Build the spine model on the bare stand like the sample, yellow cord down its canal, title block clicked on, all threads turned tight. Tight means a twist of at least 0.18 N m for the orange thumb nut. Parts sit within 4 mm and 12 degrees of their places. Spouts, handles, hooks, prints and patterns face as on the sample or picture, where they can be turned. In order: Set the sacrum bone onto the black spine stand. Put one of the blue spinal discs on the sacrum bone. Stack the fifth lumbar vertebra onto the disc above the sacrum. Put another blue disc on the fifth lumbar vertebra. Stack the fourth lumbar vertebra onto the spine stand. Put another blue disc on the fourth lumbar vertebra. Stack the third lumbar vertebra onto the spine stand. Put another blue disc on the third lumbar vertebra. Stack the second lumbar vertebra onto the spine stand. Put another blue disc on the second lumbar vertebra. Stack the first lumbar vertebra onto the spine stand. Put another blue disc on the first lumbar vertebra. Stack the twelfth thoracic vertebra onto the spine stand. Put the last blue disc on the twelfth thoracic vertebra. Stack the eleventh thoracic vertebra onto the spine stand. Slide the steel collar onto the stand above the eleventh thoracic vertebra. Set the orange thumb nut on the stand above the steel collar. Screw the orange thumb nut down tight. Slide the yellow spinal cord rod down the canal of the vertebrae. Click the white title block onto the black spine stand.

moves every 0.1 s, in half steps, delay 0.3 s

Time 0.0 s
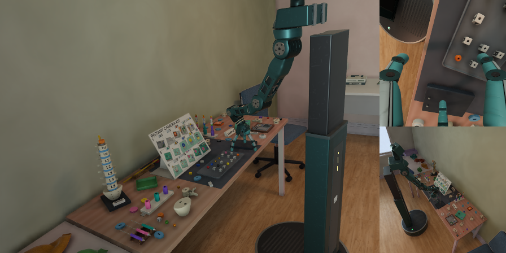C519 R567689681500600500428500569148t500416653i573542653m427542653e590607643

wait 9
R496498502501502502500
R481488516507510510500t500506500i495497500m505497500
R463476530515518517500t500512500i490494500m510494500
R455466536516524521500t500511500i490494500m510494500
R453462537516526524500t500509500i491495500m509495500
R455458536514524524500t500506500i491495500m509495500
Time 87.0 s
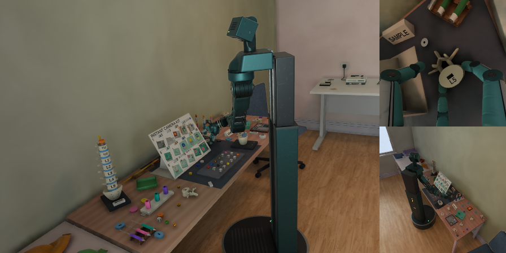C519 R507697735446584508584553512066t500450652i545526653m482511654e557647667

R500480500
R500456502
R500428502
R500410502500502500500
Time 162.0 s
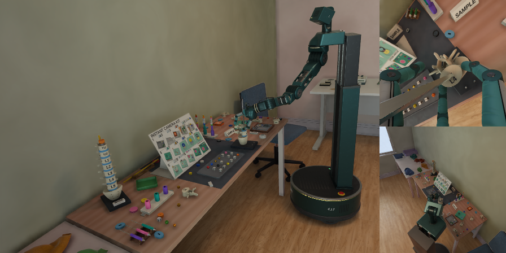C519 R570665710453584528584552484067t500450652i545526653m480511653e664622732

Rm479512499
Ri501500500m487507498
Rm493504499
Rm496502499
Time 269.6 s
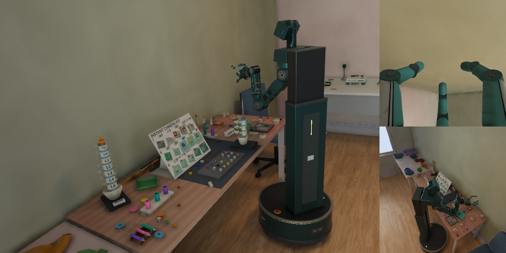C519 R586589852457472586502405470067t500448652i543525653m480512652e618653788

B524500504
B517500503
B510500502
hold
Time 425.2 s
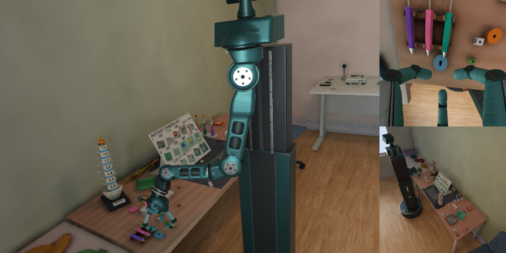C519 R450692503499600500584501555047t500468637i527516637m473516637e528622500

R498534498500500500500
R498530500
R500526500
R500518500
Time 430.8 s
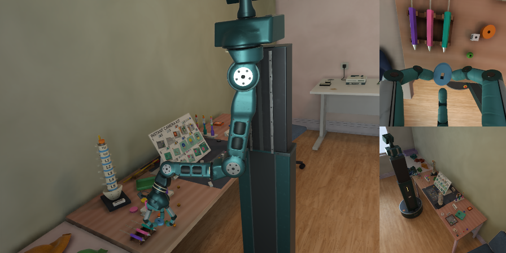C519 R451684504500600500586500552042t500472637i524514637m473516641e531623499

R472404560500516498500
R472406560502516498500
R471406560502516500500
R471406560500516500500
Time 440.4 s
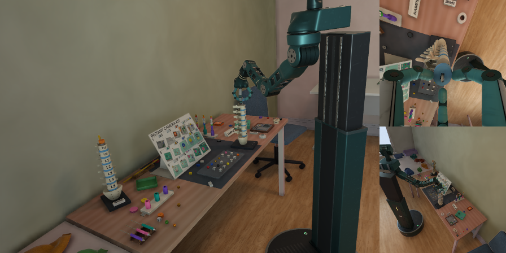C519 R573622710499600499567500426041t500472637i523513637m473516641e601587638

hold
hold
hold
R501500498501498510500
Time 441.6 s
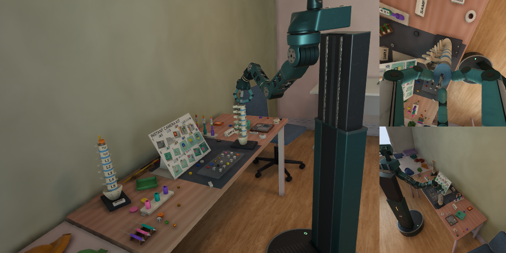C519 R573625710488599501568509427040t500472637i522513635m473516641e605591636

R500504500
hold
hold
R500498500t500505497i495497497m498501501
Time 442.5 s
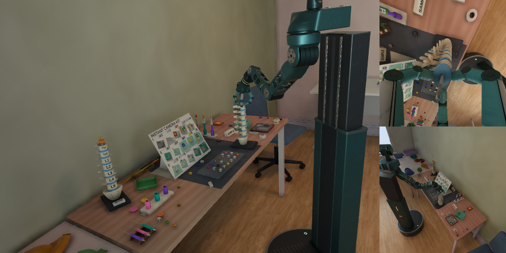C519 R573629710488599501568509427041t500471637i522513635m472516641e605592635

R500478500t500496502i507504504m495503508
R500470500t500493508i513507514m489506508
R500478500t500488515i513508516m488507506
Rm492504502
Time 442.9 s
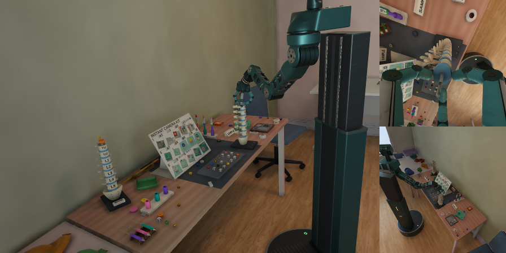C519 R573628710488599501568509427045t500469637i524514636m471517644e605592635

Rt500495506m497502500
Rm501499500
Rm503498500
Rt500499500
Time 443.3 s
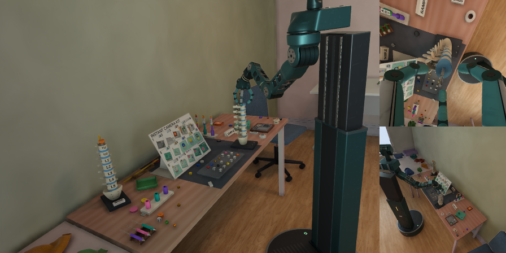C519 R573624710488599501568509427073t500457651i539522651m459524652e605591636

R498494496
R490474478497500501500
R487454457495502497500
R505462435497502489500
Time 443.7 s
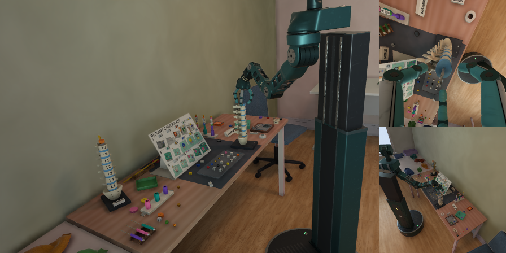C519 R573624710488599501568509427073t500456652i539523652m461523652e605591636

R533486424499502483500
R564516427504500479500
R586534440507498476500
R598546448509498475500
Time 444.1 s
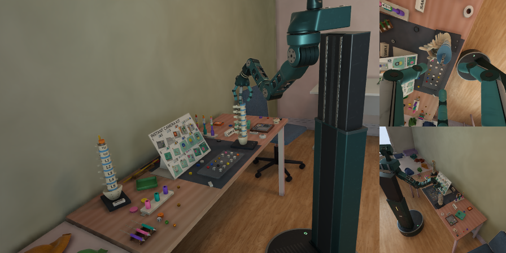C519 R572617702491600500568506427073t500456652i539522653m461522652e603593634

R599548450509498475500
R593550452507498476500
R588556453507498476500
R582566454509498477500
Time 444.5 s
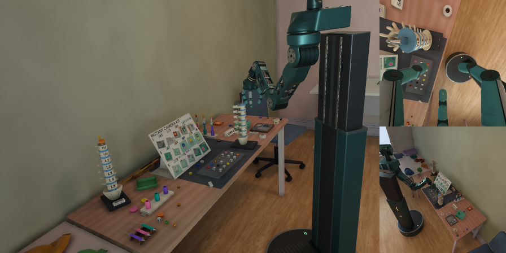C519 R588622689507600505568499427073t500456652i539522653m461522652e608605622

R577574458508498479500
R575580462507498481500
R574582464507498481500
R572584462509498482500
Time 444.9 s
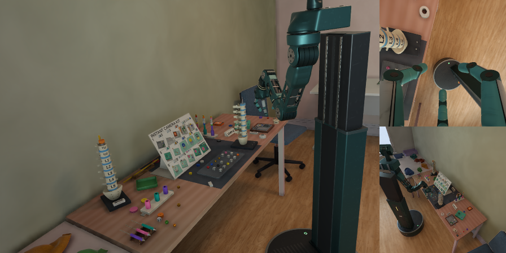C519 R607634680523597512569492428073t500456652i539522653m461522652e614615607

R571586461509498482500
R570584463509498482500
R570582463507498481500
R564576464508498484500
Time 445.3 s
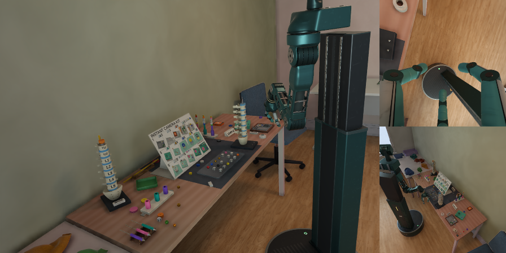C519 R623651672535592517568487428073t500456652i539522653m461522652e619622589

R552564469506498487500
R530538481502500492500
R510512495502500497500
R500500500
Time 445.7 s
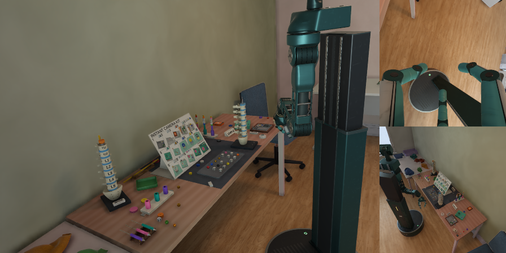C519 R638668665546586522568483428073t500456652i539522653m461522652e620624574

hold
Rt500502500i504503500m504497500
Rm503498501
Rm503498501
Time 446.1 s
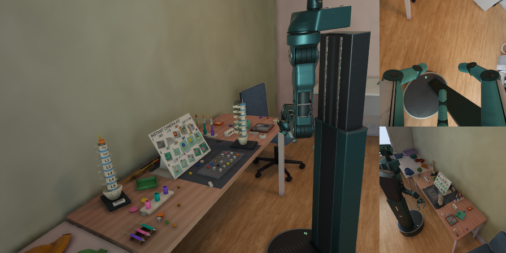C519 R642672662549584524567482428073t500456652i539522653m461522652e620624570

Rm503498501
Rm504498500
Rm504497500
Rm504497500
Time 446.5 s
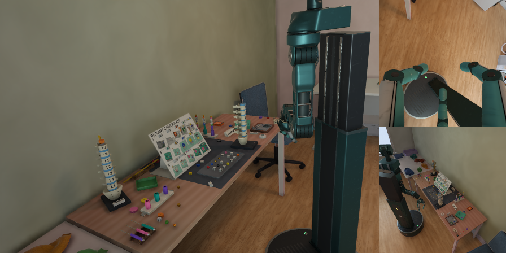C519 R642672662549584524567482428072t500457652i542525653m464521653e620624570

Rm504497500
Rm504497500
Rm505497500
Rm505497499
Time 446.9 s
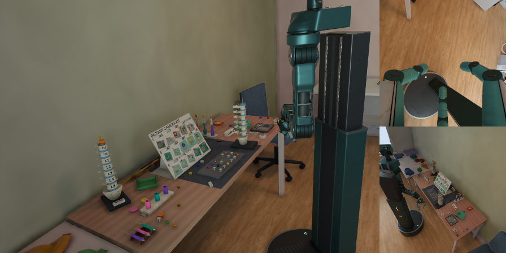C519 R642672662549584524567482428069t500457652i543525652m469518653e620624570

Rm505497499
hold
hold
B498500505
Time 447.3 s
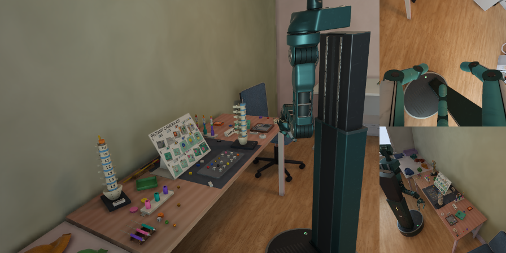C519 R642672662549584524567482428065t500457652i543525652m474515653e620624570

B495500515
B492500528
B489500541
B486499552
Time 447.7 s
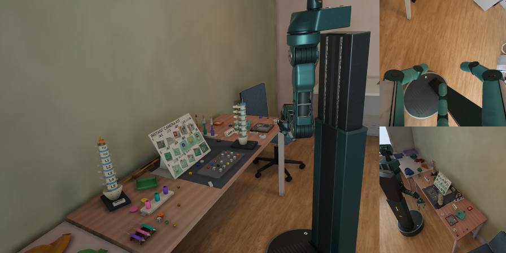C519 R642672662549584524567482428063t500457652i543525652m477513652e620624570

R500500500 B483499562
B481499571
B479498579
R500500500 B477498587
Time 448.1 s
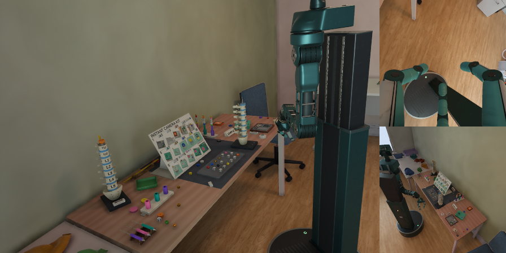C519 R638672663547584528573482434062t500457652i543525652m477513652e625624569

B475497591
B474497594
R500500500 B474497595
B475497594
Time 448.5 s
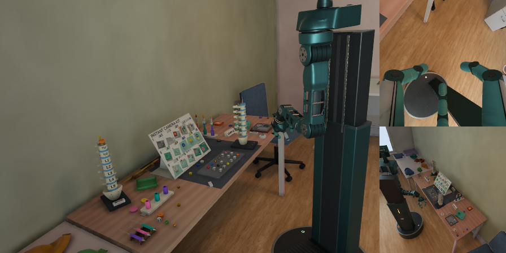C519 R629672663540584537584482450062t500457652i543525652m477513652e634624569

R498500501 B475497591
B476497587
B477497581
B479497573
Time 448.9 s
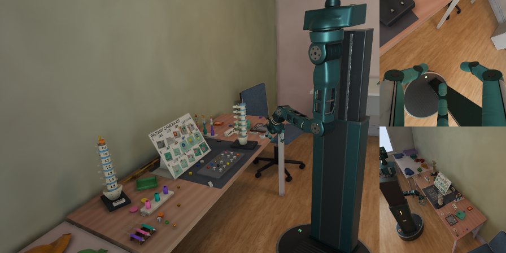C519 R617672661530584545594482472062t500457652i543525652m477513652e645624571

B481497564
R500500500 B484498554
R500500500 B487498544
B490498532
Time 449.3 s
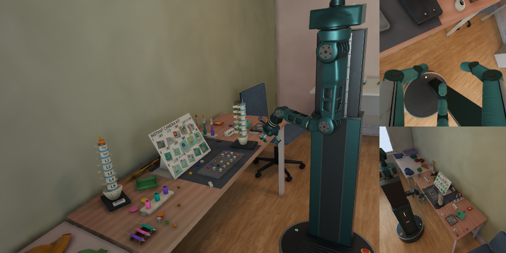C519 R607672657519584551598482494062t500457652i543525652m477513652e655624575

B493498522
R500500500 B496498510
B497498502
R500500500 B492498498
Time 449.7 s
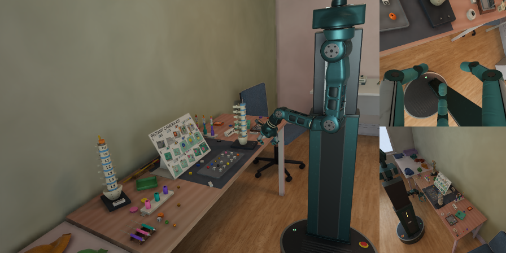C519 R602672653512584553598482507062t500457652i543525652m477513652e660624579

B485498498
B476498498
B469499496
B462499494
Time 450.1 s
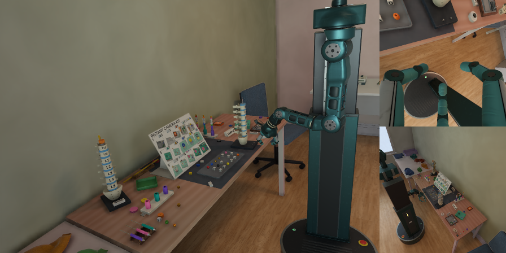C519 R601672654511584554598481509062t500457652i543525652m477513652e661624580

B456499494
B450499495
B444499494
B440500494
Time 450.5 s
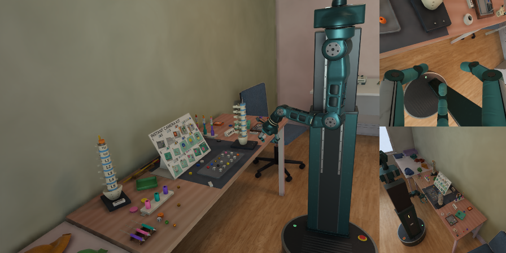C519 R606672665511584554598482509062t500457652i543525652m477513652e666624591

B435500493
B431500494
B428501495
B426501494
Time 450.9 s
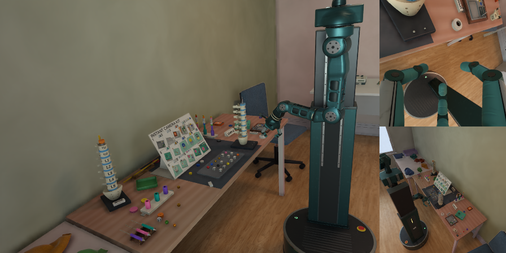C519 R615672685511584554598481510062t500457652i543525652m477513652e676624612

B425501495
B424501497
B425501497
B425501498
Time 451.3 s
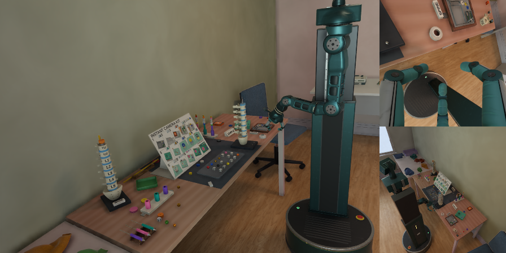C519 R628672712511584553598482509062t500457652i543525652m477513652e688624638

B427501499
B430501499
B432501500
B436501501
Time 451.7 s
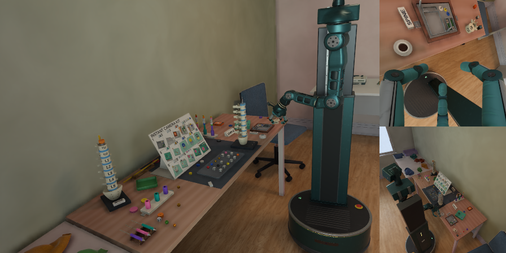C519 R641672741511584553598482509062t500457652i543525652m477513652e701624667

B441501501
B447501502
B453501502
B458501502
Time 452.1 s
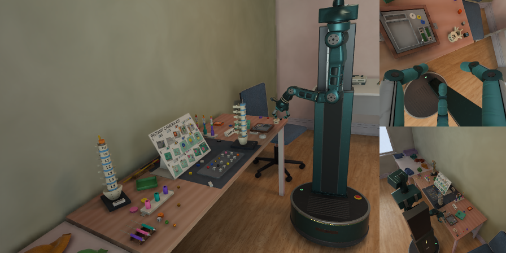C519 R654672767511584553598482508062t500457652i543525652m477513652e713624693

B465501502
B472501502
B480501503
B487501502
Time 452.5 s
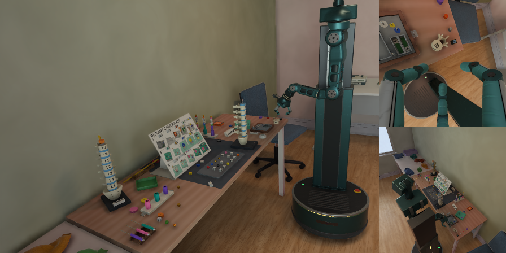C519 R663672785511584553598482508062t500457652i543525652m477513652e722624711

hold
hold
hold
hold
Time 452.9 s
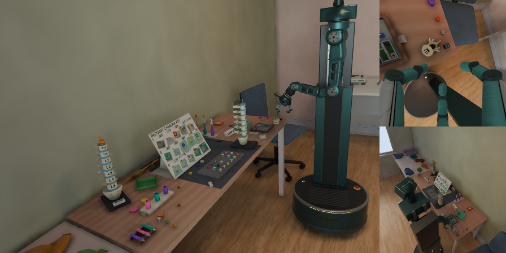C519 R666672793511584553598482509062t500457652i543525652m477513652e726624719

hold
hold
R485520526500504500500 B500500500
R470540552500508500500
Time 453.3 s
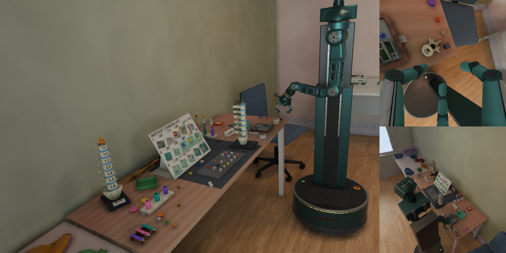C519 R666672793511584553598482509062t500457652i543525652m477513652e726624720

R459558567500510500500
R461564565500510500500
R471566549
R481562532500504502500
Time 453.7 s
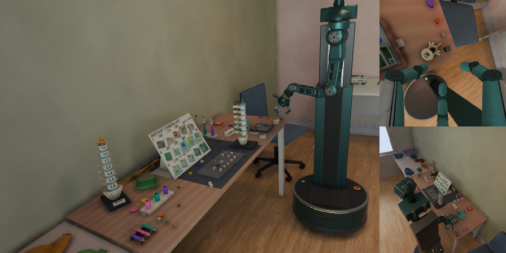C519 R663676798513584553598482506062t500457652i543525652m477513652e721624724

R493554513
R498542502
R500532498
R500522500
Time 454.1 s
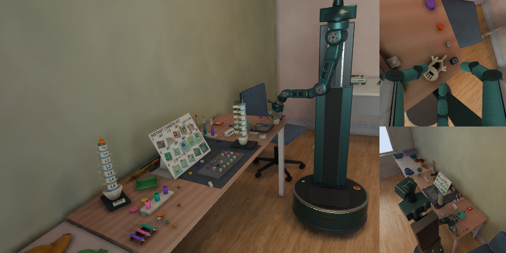C519 R657690809516584552598481501062t500457652i543525652m477513652e711621734

R500512500
R500504500
hold
hold
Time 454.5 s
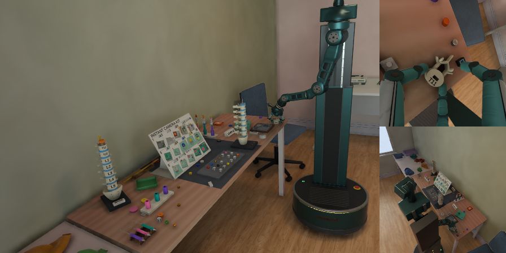C519 R657697809515584552598482501062t500457652i543525652m477513652e709621736

Rt500506500m506497500
hold
hold
Rt500505500m506497499
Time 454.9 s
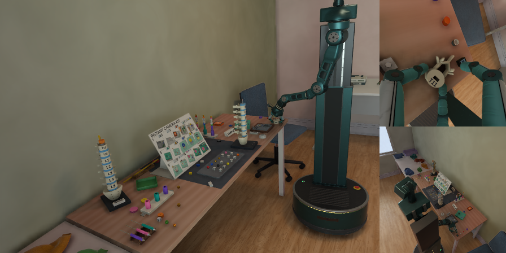C519 R657697809515584552598482501062t500457652i543525652m477513652e709621736

Rt500508500m508495498
Rt500510499m511494497
Rt500512498m512493495
Rt500513496m514492493
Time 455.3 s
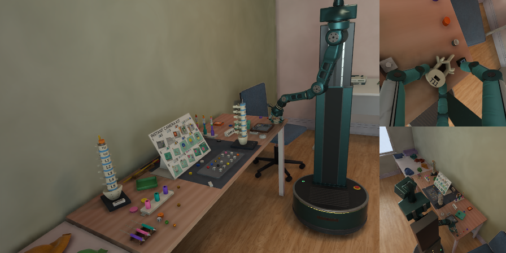C519 R657697809515584552598482501058t500460653i543525652m480511653e709621736

Rt500514495
hold
hold
R500478500
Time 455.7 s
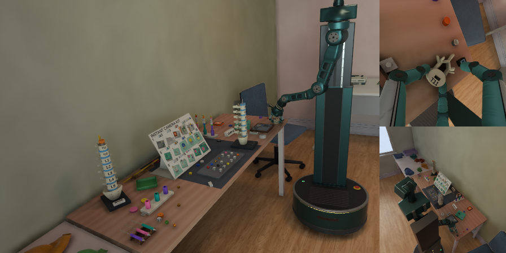C519 R657697809515584552598482501057t500462653i543525652m481511654e709621736

R498452500500500498500
R498424500
R498406500
R498392500
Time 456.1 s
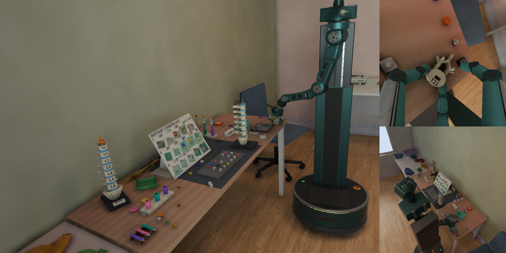C519 R657697809515584552598482501056t500462653i543525652m481511654e709621736

R490388499500498500500
R465402492500490500500
R434418485498482498500
R411440478498476498500
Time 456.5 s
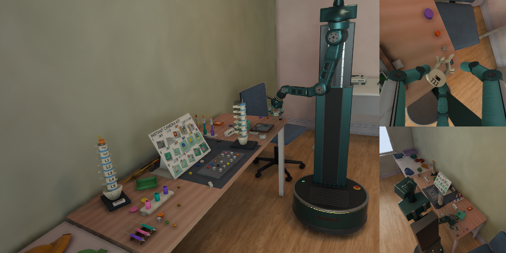C519 R656678809515584552598481501056t500462652i543525652m481511654e712622733

R400454473498472500500
R400462465498470500500
R401462459498470500500
R404460454498472500500
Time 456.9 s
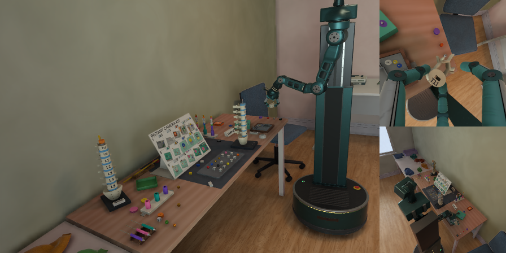C519 R644660807510584553597481512056t500462652i543525652m481511654e706620736

R408458450498472500500
R409458446500470500500
R413458441500470502500
R417456437498470502500
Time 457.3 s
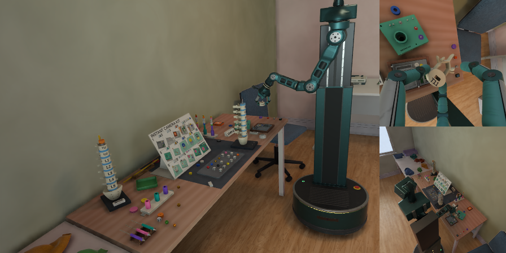C519 R624652798499585553593481532056t500462652i543525652m481511654e695616739

R420454434498472500500
R424452430498472500500
R427452426500472500500
R431452423500470502500
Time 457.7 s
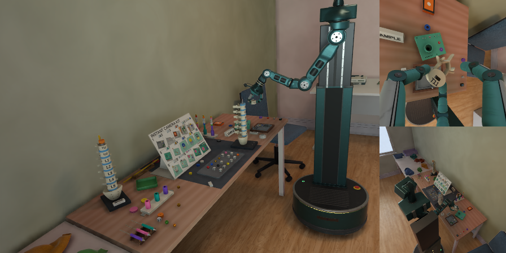C519 R605643786487585551584481551056t500462652i543525652m481511654e684611739

R437452418498470502500
R441450418498472502500
R444448416500472500500
R448448413500472500500
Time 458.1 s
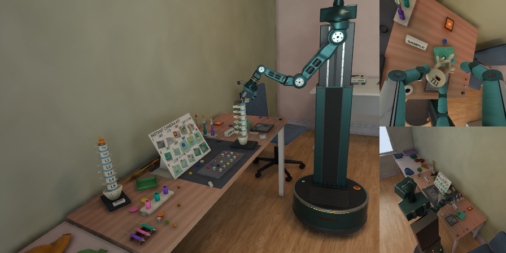C519 R589634771477585548572481567056t500462652i543525652m481511654e674604736

R452448411500472500500
R458448408500472502500
R462446408500472502500
R467446405500472502500
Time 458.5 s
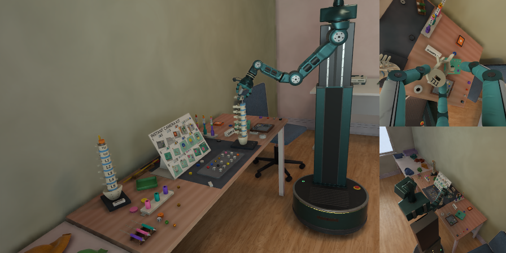C519 R578624756469585543558482579056t500462652i543525652m481511654e665598732

R472446407500472502500
R478452414498474502500
R482456428498478502500
R491476457500488500500
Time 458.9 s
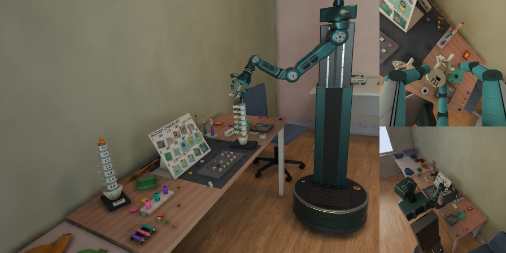C519 R568612734459584535539482590056t500462652i543525652m481511654e658590725

R496490484
hold
hold
R526504495
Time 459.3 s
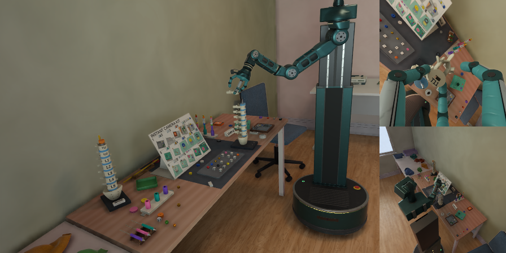C519 R565604719454584528526482595056t500462652i543525652m481511654e653585719

R547508487502500500500
R549512485504500500500
R535514490
R518514496
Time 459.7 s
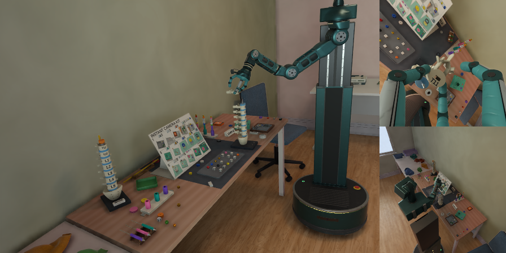C519 R566604718454584528526482595056t500462652i543525652m481511654e654586719

R506512499
R498510500
R500512500
R500510498
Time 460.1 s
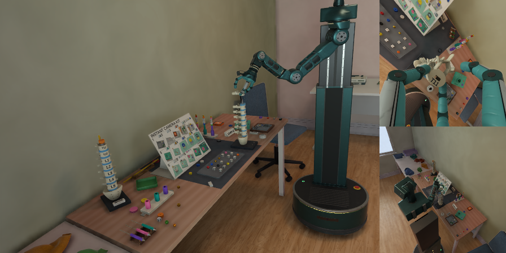C519 R574606716454583530526481595056t500462652i543525652m481511654e659592718

R502508498
R500506500
R500504500
hold
